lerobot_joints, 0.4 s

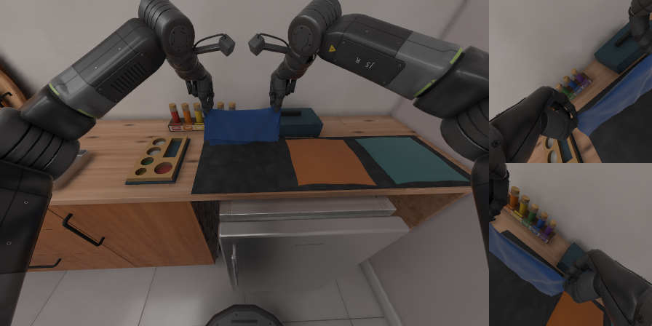R joints 120 25 -91 74 -98 77 -136, 634 -100 196, 0 -1 -100, 99 12 0, 0, tips 17 38 123, 22 52 124, 7 48 126, -10 43 56, -22 42 51. L joints 107 25 -69 77 66 -91 43, 626 114 196, 0 1 -100, -100 7 0, 0, tips 19 -40 122, 23 -53 124, 5 -42 123, -10 -43 56, -22 -42 51. Torso joints 206. Base. Head 0 36. Camera 148 0 414, 73 0 -68, 0 -100 0
{"right_j1.pos": 120.3, "right_j2.pos": 24.6, "right_j3.pos": -91.2, "right_j4.pos": 73.6, "right_j5.pos": -97.7, "right_j6.pos": 76.7, "right_j7.pos": -136.3, "right_grip.pos": 0, "right_thumb_x.pos": 16.6, "right_thumb_y.pos": 38.3, "right_thumb_z.pos": 123.2, "right_index_x.pos": 22.3, "right_index_y.pos": 51.7, "right_index_z.pos": 124.2, "right_middle_x.pos": 6.8, "right_middle_y.pos": 47.7, "right_middle_z.pos": 125.6, "right_ring_x.pos": -10.1, "right_ring_y.pos": 42.7, "right_ring_z.pos": 55.7, "right_little_x.pos": -22.0, "right_little_y.pos": 41.8, "right_little_z.pos": 50.8, "left_j1.pos": 107.3, "left_j2.pos": 24.8, "left_j3.pos": -68.8, "left_j4.pos": 76.8, "left_j5.pos": 65.6, "left_j6.pos": -91.2, "left_j7.pos": 43.4, "left_grip.pos": 0, "left_thumb_x.pos": 18.8, "left_thumb_y.pos": -40.0, "left_thumb_z.pos": 121.9, "left_index_x.pos": 23.0, "left_index_y.pos": -53.3, "left_index_z.pos": 123.8, "left_middle_x.pos": 5.4, "left_middle_y.pos": -41.9, "left_middle_z.pos": 123.0, "left_ring_x.pos": -10.2, "left_ring_y.pos": -42.7, "left_ring_z.pos": 56.0, "left_little_x.pos": -21.9, "left_little_y.pos": -41.9, "left_little_z.pos": 51.0, "t1.pos": 206.0, "forward.pos": 0.0, "left.pos": 0.0, "turn_left.pos": 0.0, "pan.pos": -0.1, "tilt.pos": 35.5}

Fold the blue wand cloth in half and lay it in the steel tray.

{"right_j1.pos": 120.2, "right_j2.pos": 23.1, "right_j3.pos": -91.0, "right_j4.pos": 70.0, "right_j5.pos": -97.4, "right_j6.pos": 76.4, "right_j7.pos": -138.4, "right_grip.pos": 0, "right_thumb_x.pos": 18.6, "right_thumb_y.pos": 63.2, "right_thumb_z.pos": 112.1, "right_index_x.pos": 20.3, "right_index_y.pos": 40.7, "right_index_z.pos": 119.2, "right_middle_x.pos": 3.7, "right_middle_y.pos": 33.0, "right_middle_z.pos": 117.1, "right_ring_x.pos": -10.7, "right_ring_y.pos": 42.2, "right_ring_z.pos": 56.0, "right_little_x.pos": -21.4, "right_little_y.pos": 41.0, "right_little_z.pos": 51.2, "left_j1.pos": 107.9, "left_j2.pos": 23.4, "left_j3.pos": -68.8, "left_j4.pos": 73.3, "left_j5.pos": 65.4, "left_j6.pos": -90.5, "left_j7.pos": 41.5, "left_grip.pos": 0, "left_thumb_x.pos": 17.8, "left_thumb_y.pos": -58.1, "left_thumb_z.pos": 113.6, "left_index_x.pos": 21.4, "left_index_y.pos": -43.4, "left_index_z.pos": 119.4, "left_middle_x.pos": 4.5, "left_middle_y.pos": -33.6, "left_middle_z.pos": 117.5, "left_ring_x.pos": -10.6, "left_ring_y.pos": -42.1, "left_ring_z.pos": 56.1, "left_little_x.pos": -21.4, "left_little_y.pos": -41.6, "left_little_z.pos": 51.0, "t1.pos": 206.0, "forward.pos": 0.0, "left.pos": 0.1, "turn_left.pos": 0.0, "pan.pos": 0.0, "tilt.pos": 35.5}
